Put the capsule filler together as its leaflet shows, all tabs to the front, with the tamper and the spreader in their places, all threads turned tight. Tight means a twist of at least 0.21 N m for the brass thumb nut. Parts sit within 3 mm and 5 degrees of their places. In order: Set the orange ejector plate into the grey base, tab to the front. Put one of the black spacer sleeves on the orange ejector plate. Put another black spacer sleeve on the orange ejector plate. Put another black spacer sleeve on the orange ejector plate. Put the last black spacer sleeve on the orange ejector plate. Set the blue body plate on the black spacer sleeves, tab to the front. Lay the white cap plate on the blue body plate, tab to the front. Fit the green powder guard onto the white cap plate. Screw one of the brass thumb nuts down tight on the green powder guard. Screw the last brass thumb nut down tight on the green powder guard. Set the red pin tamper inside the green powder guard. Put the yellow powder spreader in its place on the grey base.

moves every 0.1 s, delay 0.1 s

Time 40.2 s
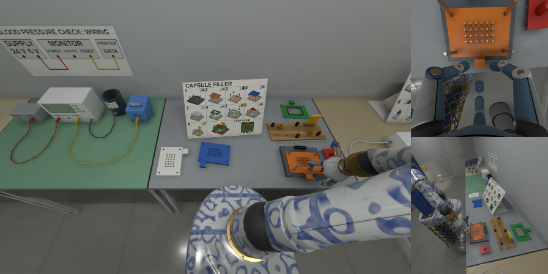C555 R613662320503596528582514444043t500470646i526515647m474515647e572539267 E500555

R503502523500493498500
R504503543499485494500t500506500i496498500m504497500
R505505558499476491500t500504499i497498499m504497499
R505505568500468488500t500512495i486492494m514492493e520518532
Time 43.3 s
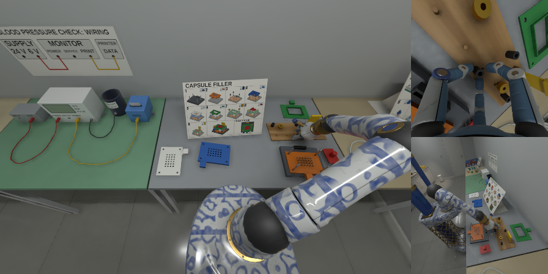C555 R622680382503591542589479540026t500479647i518511647m482511647e597571297 E500555

Rt500505500i495497500m505497500
Rt500505500i495497500m505497500
Rt500505500i495497500m505497500
Rt500503498i496498497m504498497
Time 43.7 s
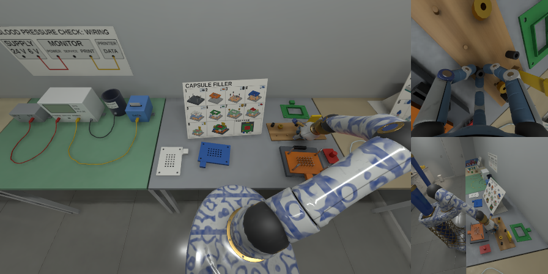C555 R622680382503591542589479540016t500484647i514508648m487508648e597571297 E500555

Rt500507496i490494494m509494494
Rt500511494i486492491m513492491
Rm513492492
R500498500
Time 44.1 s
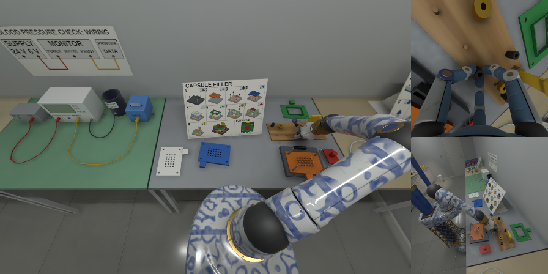C555 R622680382503591542589479540012t500485647i512507646m488507646e597571297 E500555

R500490500i489493494
R499481496499499500500
R493472482498498500500m512492493e494478480
R487467467497497500500
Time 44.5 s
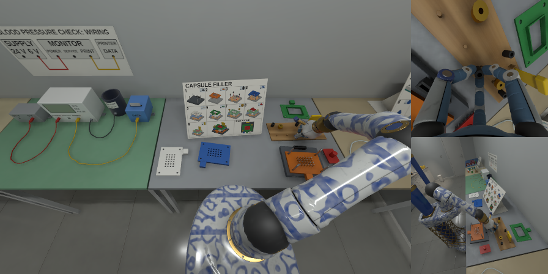C555 R621675380502591542589479541012t500485647i512507646m488507646e596569296 E500555

R482468456495496500500
R479473451494495501500
R478478449493494501500
R478479447493494501500
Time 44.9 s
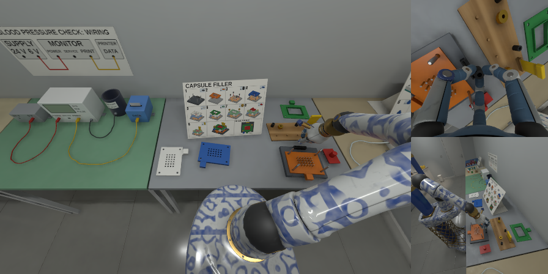C555 R614663362500593536586481547012t500485647i512507646m488507646e590555283 E500555

R478481446493494500500
R478484448493494500500e473478468
R480490452494495501500e476483472
R483495458495496501500t500511494i490492494m512491493e479486479
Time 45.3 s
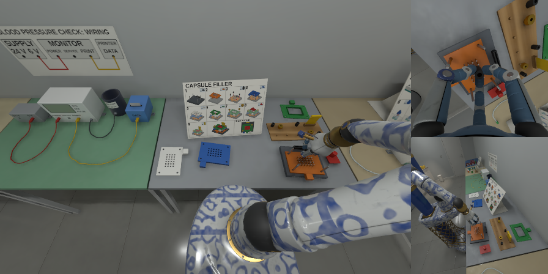C555 R605656340499596527582485556012t500485647i512507646m488507646e579544270 E500555

R488502471e488492488
R493507485498499501500
R498506495
hold
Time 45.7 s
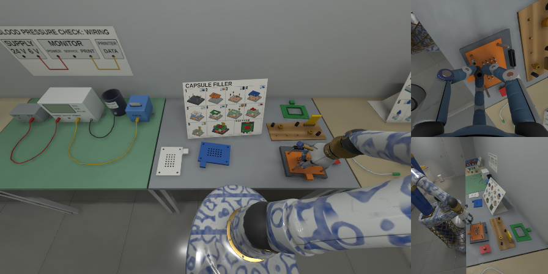C555 R601657330497597524580488558012t500485646i512506646m488507646e573540264 E500555

hold
hold
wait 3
R495503500500500503500
R491505500501500506500
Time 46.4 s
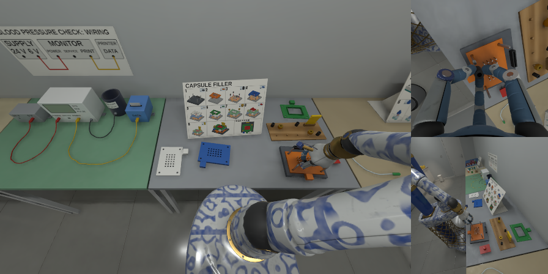C555 R601657330497597523580489558012t500485646i512506646m488507646e574540264 E500555

R493506500501500505500
R498504500t500512494i491493495m511491493
R500505501
R500507500
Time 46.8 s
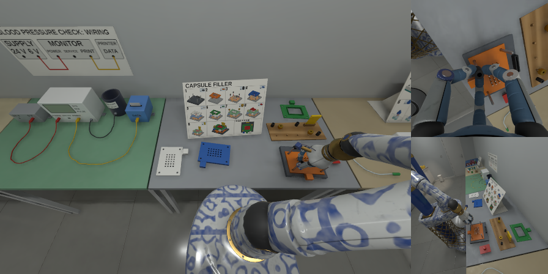C555 R598660330492597524581492558012t500485646i512506646m488507646e577542263 E500555

R500513500
R500518500
R500521500
R500521500
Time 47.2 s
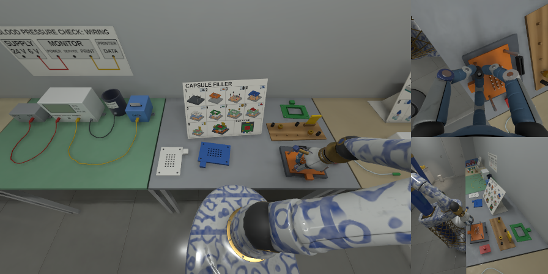C555 R598666330491597524581492558012t500485646i512506646m488507646e580544265 E500555

R499522500
R500520500
R500514500500500500500
R500508499
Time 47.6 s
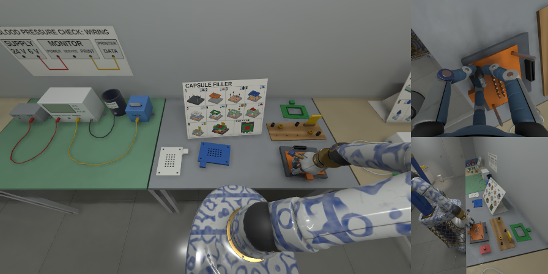C555 R598674330491597524581493558012t500485646i512506646m488507646e585549269 E500555

hold
hold
hold
R500500500
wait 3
Rt500507496i495496497m507494496
Rt500501500i499499500m501499500
Rt500499500i501500500m499500500
Rt500499500i501501500m499501500
Rt500498500i502501500m498501500
Rt500498500m498501500
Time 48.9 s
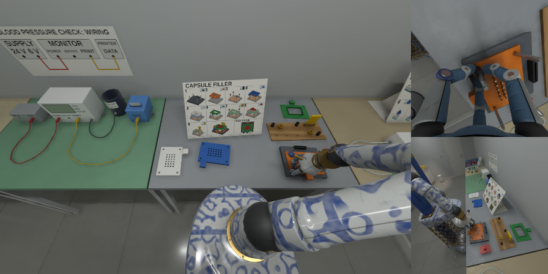C555 R598675330491597524581493558016t500483647i514507646m487508646e586549270 E500555

Rt500495500i505503500m494503500
hold
Ri504503500
hold
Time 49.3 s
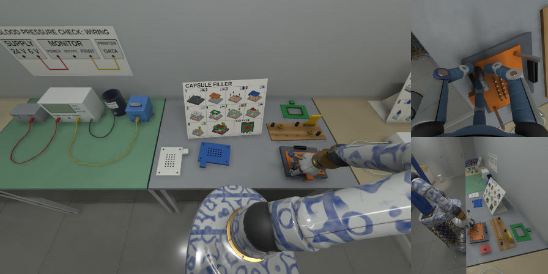C555 R598675330491597524581493558025t500479647i517510646m482510646e587549270 E500555

R500496500
R500486500
R501473501
R503458504501500500500
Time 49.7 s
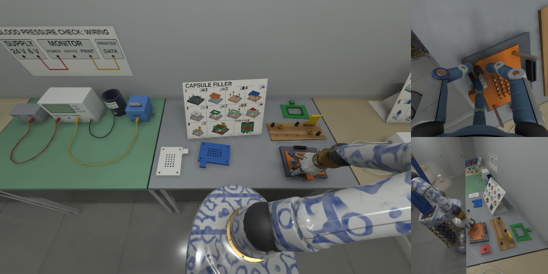C555 R598673330491597524581492558029t500478647i519511646m481511646e585548269 E500555

R511454512501501500500
R526468527502502500500
R538485541503503500500
R544498546504503500500e531525519
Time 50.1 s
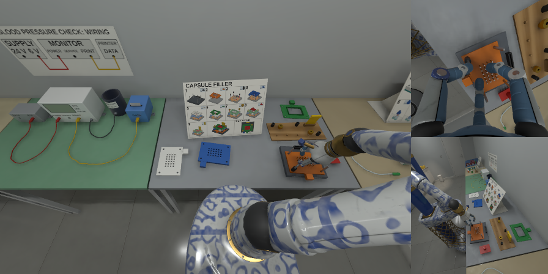C555 R604657336493596526582491557029t500478647i519511646m481511646e580544266 E500555

R544502546505504499500e531528522
R544504546505505498500e529529524
R544506547505505498500
R544508546505505497500
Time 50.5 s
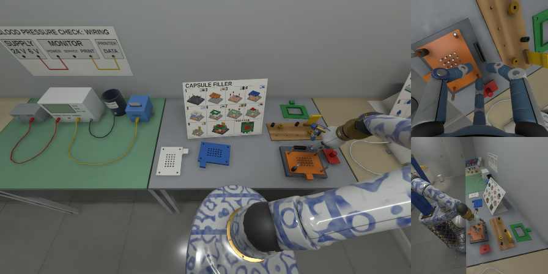C555 R621657355494595532585488552029t500478647i519511646m481511646e592555275 E500555

R543510546505505497500
R543514546505505497500
R539520542505505497500
R533526535504504497500
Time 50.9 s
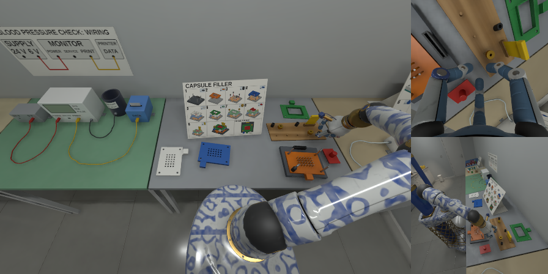C555 R640661374498593538588483545029t500478647i519511646m481511646e601570288 E500555

R524528526503503498500
R513524514
R505517506502501498500
R502508501
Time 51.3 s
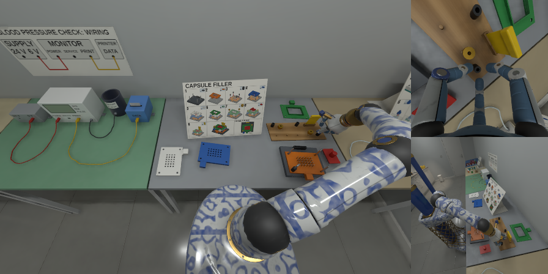C555 R650671385501591541589481541029t500478647i519511646m481511646e604585298 E500555

R500503500
R500500500500500500500
hold
hold
R504507501
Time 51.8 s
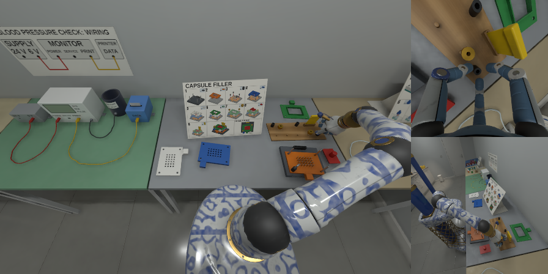C555 R650673386502591542589479541029t500478647i519511646m481511646e605586298 E500555

R507514501
R505518501
R502516500
R500510500
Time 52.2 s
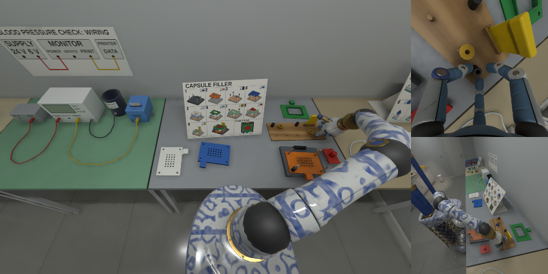C555 R652678386502591542589479541029t500478647i519511646m481511646e605591299 E500555

hold
hold
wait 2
Rt500503500i498499500m502499500
Rt500505500i497498500m504498500
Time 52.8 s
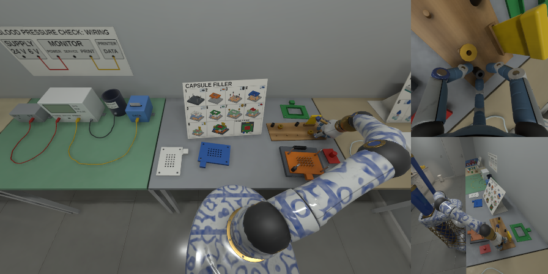C555 R652681386502591542589479541029t500478647i519511646m481511646e606592300 E500555

Rt500505500i497498500
Rt500505500i496498500m504498500
Rt500505500i496498500m504498500
Rt500505500i496498500m504498500
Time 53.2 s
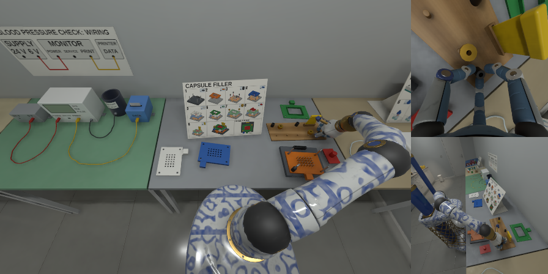C555 R652681386502591542589479541018t500484647i516509646m485509647e606592300 E500555

Rt500500499i499499500m500499500
Rt500503498i495497497m505497497
Rt500508496i490494494m510494494
Rt500511495i487493493m514492492
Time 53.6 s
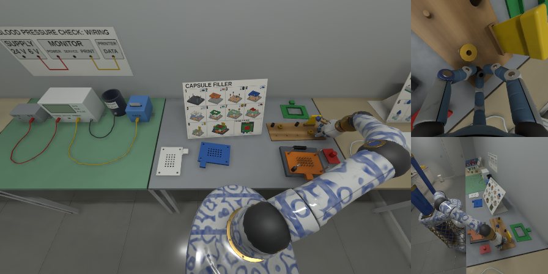C555 R652681386502591542589479541015t500486646i514508646m486508646e606592300 E500555

R500498500i489494494
R500491500
R498481497500501500500i490495495
R492470485498505500500e495468486
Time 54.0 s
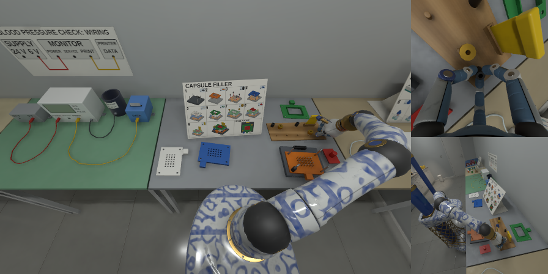C555 R652678386502591542589479541012t500487646i512507645m487508646e605591300 E500555

R486463472495508501500
R481464460493511501500
R477469455492513502500
R476473452492514502500m512491492
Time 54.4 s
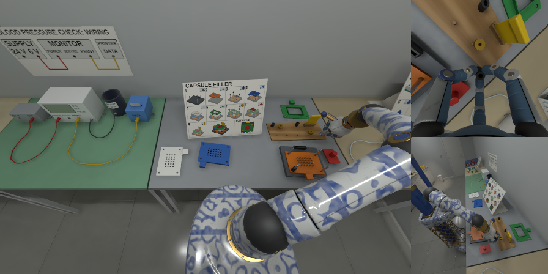C555 R646664373507593535594481530012t500487646i512507645m487508646e601574292 E500555

R476477452492514503500
R478483455493512503500
R480491461494509503500
R487500473496505502500
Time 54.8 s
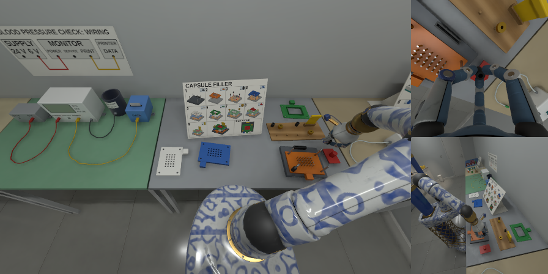C555 R637656354510596525598486514012t500487646i512507645m487508646e589555285 E500555

R493507486497503502500
R498506495
Ri490496495m512491493
hold
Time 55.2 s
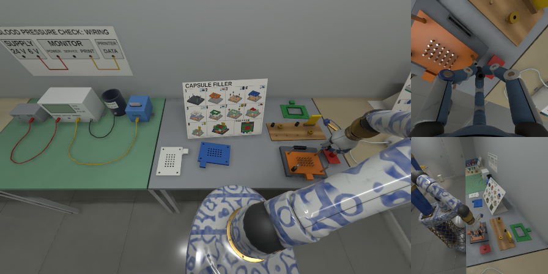C555 R634658348509597521599488511012t500487646i512507645m487508646e586551283 E500555

hold
hold
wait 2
R497501502
R495502504500500499500
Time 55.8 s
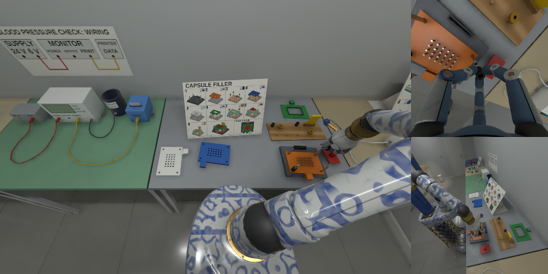C555 R634658349509597521599489511012t500487646i512507645m487508646e586551283 E500555

R493502505e499500502
R494502505499500499500
R497502502
R499503501
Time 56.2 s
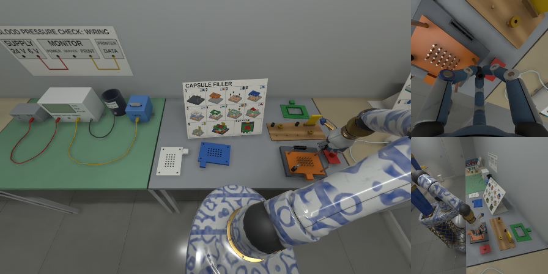C555 R632658350510597521599488511012t500487646i512507645m487508646e585551284 E500555

R499505500i490497496m512490492
R500507500
R500512500
R500518500
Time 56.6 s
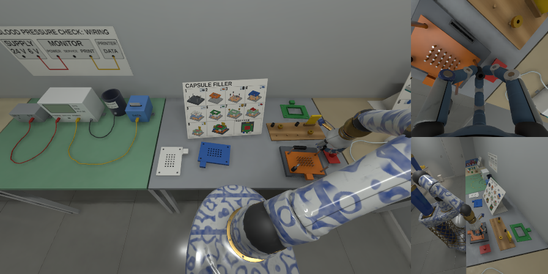C555 R631661350510597520599487511013t500487646i512508645m486507646e586552285 E500555

R500521500i491495496m513492493
R500522500
R499522500
R499521500
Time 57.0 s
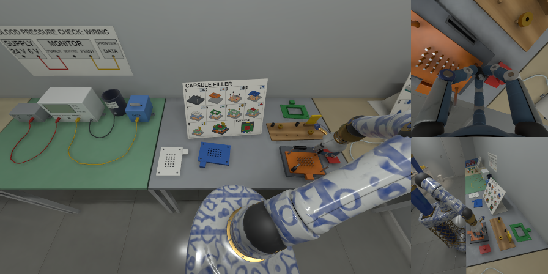C555 R631669350510597520599488511013t500487646i512508645m486507646e589555287 E500555

R500515500
R500508500
Rt499510495i492494495m514492492
hold
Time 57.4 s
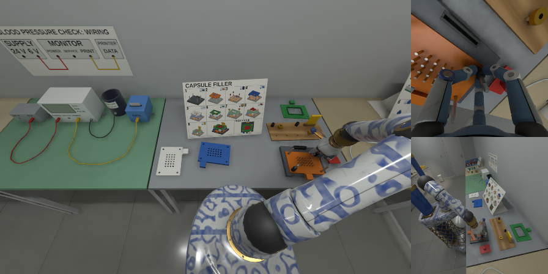C555 R631675350510597520599488511013t500487646i512508645m486507646e591558290 E500555

hold
Rt500505497i496498498m507496496
Rt500500501i500501500m500499500
Rt500499500i500501500m499500500
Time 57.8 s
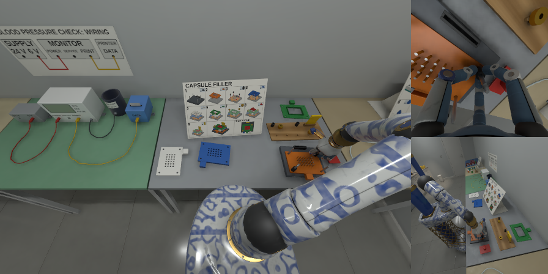C555 R631675350510597520599487511013t500487646i512508645m486508646e591558290 E500555

Rt500499500i501501500m499500500
Rt500498499i501501500m498501500
Rt500497500i502501500m498501500
Rt500493500i505503501m495503500
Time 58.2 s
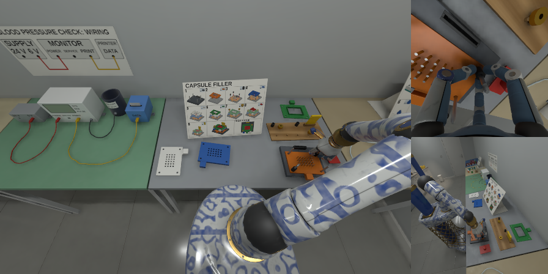C555 R631675351510597520599487511018t500484646i514509646m484509646e591558290 E500555

Ri505502501m497502500
hold
hold
R500495500m500501500
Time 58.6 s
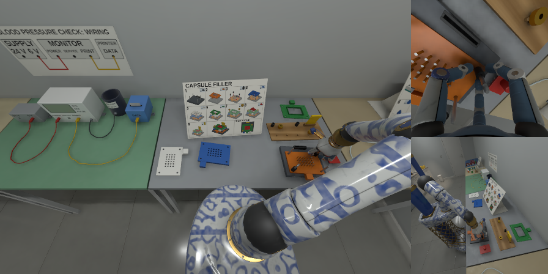C555 R631675351510597520599487511028t500478646i518511646m481511646e591558290 E500555

R500485500i501500500
R499469500
R498454501500501501500e486480485
R491457512500503502500e485484494
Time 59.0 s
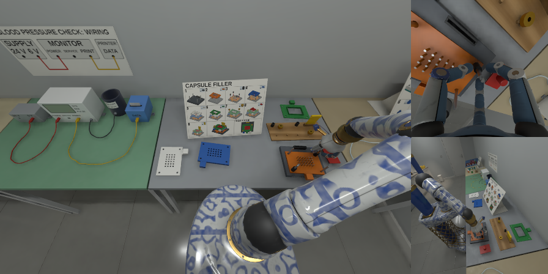C555 R631667351510597520599487511029t500478646i519511646m481511646e588555288 E500555

R478477531500507504500e487494514
R467498546500510505500e491504530
R463512550499513506500e494512536
R465517547500514507500e495516537
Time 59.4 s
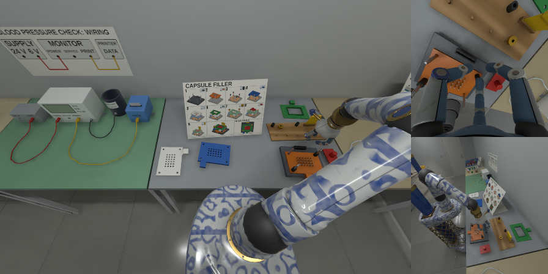C555 R621659364507598519600493500029t500478646i519511646m481511646e583552291 E500555

R464518548501515508500e494518537
R464518548501515507500e493519536
R464518548502515507500
R466517544502512506500
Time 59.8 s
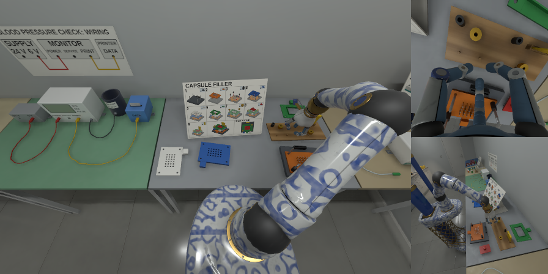C555 R606667384501598518598503478029t500478646i519511646m481511646e581559307 E500555

R470515539502509504500
R476512532501507503500
R484508521501504502500
R491504511501502501500
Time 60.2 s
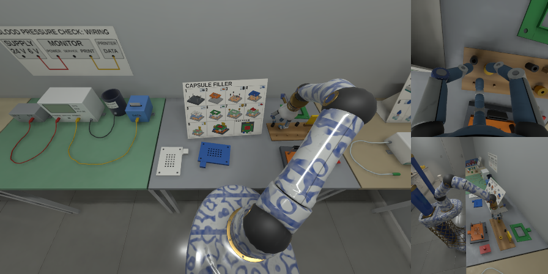C555 R595672399497598519593510466029t500478646i519511646m481511646e576568320 E500555

R497501504
hold
hold
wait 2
R498507501
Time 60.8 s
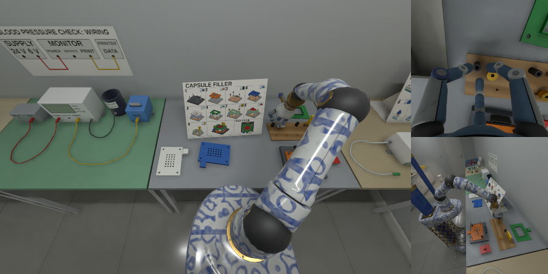C555 R593673401497598520593510465029t500478646i519511646m481511646e575569322 E500555

R496514502
R496518502
R499516501
R500510500
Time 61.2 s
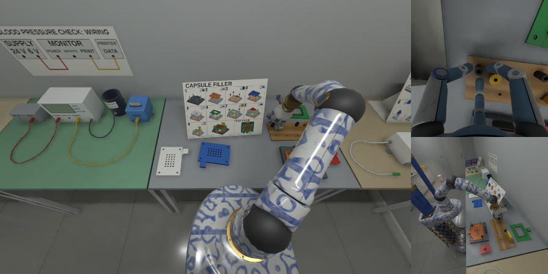C555 R592678401497598520593510465029t500478646i519511646m481511646e575572324 E500555

hold
hold
hold
Rt500504500i496498500m504497500
hold
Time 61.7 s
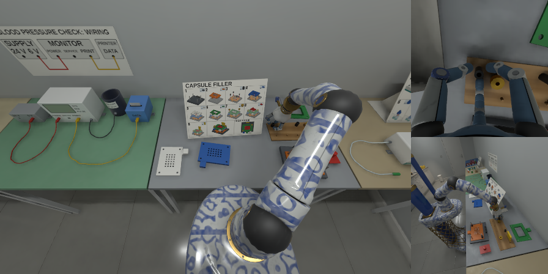C555 R592680401497598520593510465029t500478646i519511646m481511646e576573324 E500555

Rt500504500i496498500m504497500
Rt500504500i496498500m504498500
Rt500504500i496498500m504498500
Rt500504500i496498500m504498500
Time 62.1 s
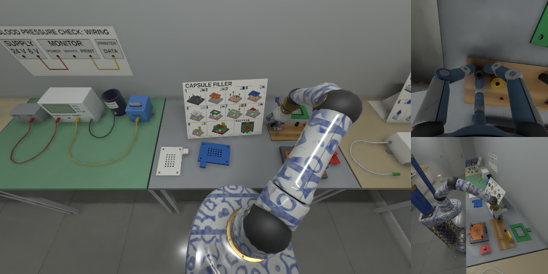C555 R592680401497598520593510465018t500483646i515509647m485508647e576573324 E500555

Rt500499500i496497500m501500500
Rt500502499i496498498m504497498
Rt500507497i491495495m509494495
Rt500508496i491495494m510494494
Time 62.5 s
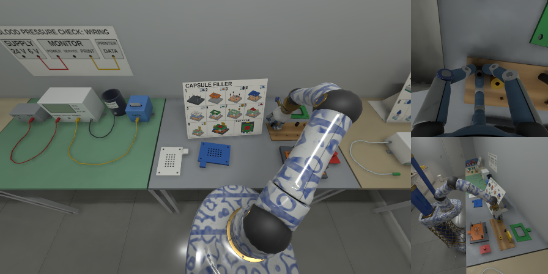C555 R592680401497598520593510465015t500484647i513507647m486508647e576573324 E500555

R501494499i492496495
R502483497500501500500m510495495
R507473485500504500500
R517470465499508500500e503468471
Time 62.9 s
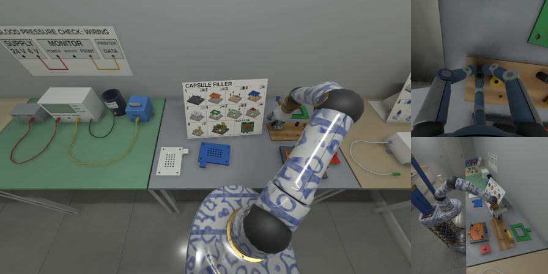C555 R592678401497598520593510465013t500485646i512507646m487507646e575571323 E500555

R525472449498512500500e504465463
R529477442498514500500t500508497i490495495m511493494
R529481441497516500500t500509496i488494494m513492493
R529484440497518501500i488493493m513492492
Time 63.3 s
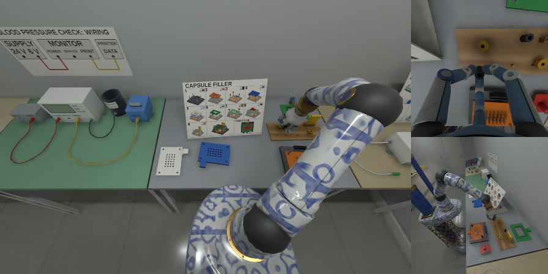C555 R601666383501598520586509451013t500485646i512507646m487507646e576557310 E500555

R530486439497519501500
R530486439497519501500
R530486439496519501500i488494494
R530488439496518501500e499487472
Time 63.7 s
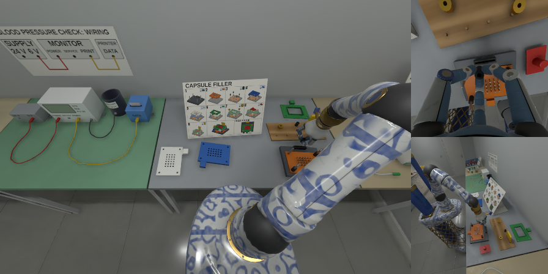C555 R614660358504599516571508430012t500486646i512506646m488507646e574548297 E500555

R529491441497515501500
R527496445498512501500
R521501457498509501500t500506497i492497496m509494495
R513507474499505500500
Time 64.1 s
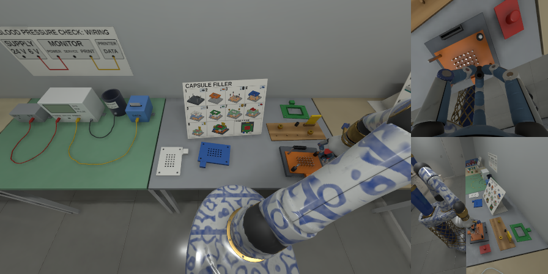C555 R626657334506599511553507416012t500486646i512506646m488507646e574543286 E500555

R507508488499503500500
R502505496i492496496
hold
hold
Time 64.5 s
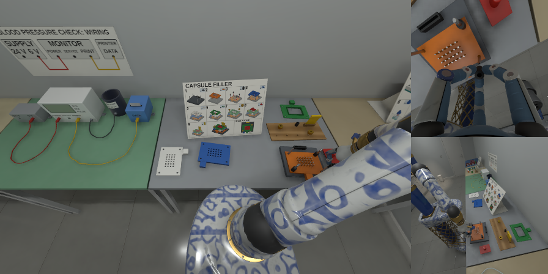C555 R629659326506599510548506413013t500485646i512507646m487507646e576544284 E500555

hold
hold
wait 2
R503502504
R505505508
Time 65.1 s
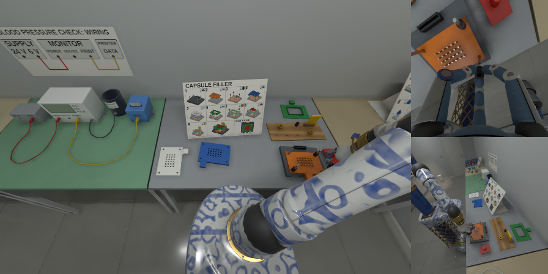C555 R629659326506599510548506413013t500485646i512507646m487507646e576544284 E500555

R504505507
R501504502501500500500
R500504500
R500507500
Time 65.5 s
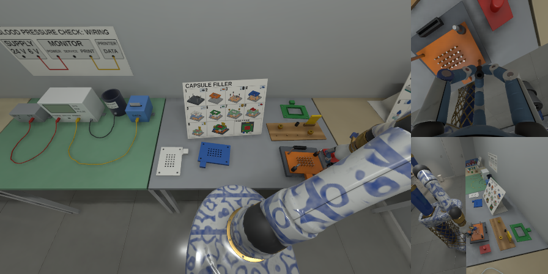C555 R631661329506599510548506413013t500485646i512507646m487507646e578546286 E500555

R500512500
R500516500
R500518500
R500518500
